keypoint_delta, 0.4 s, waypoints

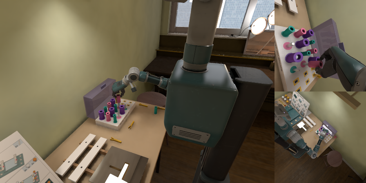R -140 543 889, -9 91 39, -97 0 -23, 13, tips 15 27 124, 16 65 125, 7 45 63, -10 43 56, -22 42 51. Base. Camera 687, 0 49 87, 100 1 0

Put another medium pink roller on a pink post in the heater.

R501504501485501496510500502t501512497i501489497m500500501r500500500l501500500 B500500500
